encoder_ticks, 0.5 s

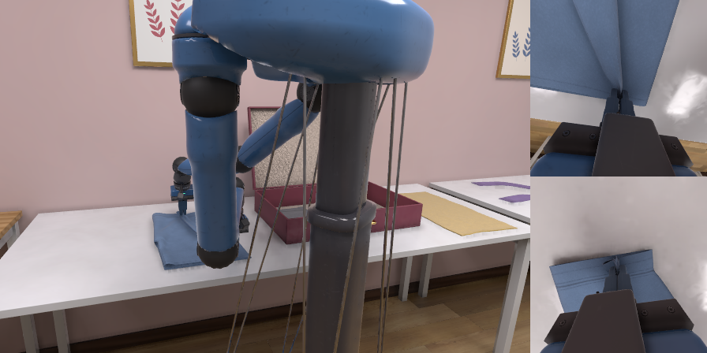R joints -1 44 40 -9 -72 38, 717 -240 30, 21 -15 -97, -57 -82 0, 5. L joints -55 4 103 0 -107 20, 297 -92 26, 0 0 -100, -57 -82 0, 7. Torso joints 667. Base. Camera -426 727 566, 57 -78 -25, -81 -59 2
2039,2547,2507,1943,1225,2475,5,1424,2093,3220,2048,831,2276,7,667,0,0,2048

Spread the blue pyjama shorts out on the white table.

2040,2545,2508,1944,1227,2470,20,1421,2094,3217,2049,831,2278,20,667,0,0,2048
